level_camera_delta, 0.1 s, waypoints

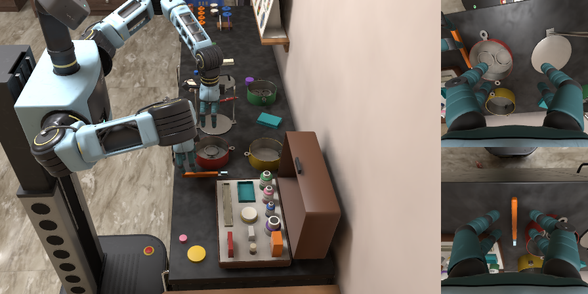R -102 947 957, 13 99 0, -5 0 100, 46, tips 18 -31 131, 19 31 131, -19 33 132, -19 -31 131. L -33 869 1115, 0 100 0, 10 0 100, 83, tips 19 50 131, 19 -50 131, -19 -50 131, -19 50 131. Base. Camera 1013, 0 68 74, 100 0 0

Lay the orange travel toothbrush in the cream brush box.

R499517500500500500479t500510500i500488500m500487500r500512500 L500500500500500500499t500500500i500500500m500500500r500500500 B500500500
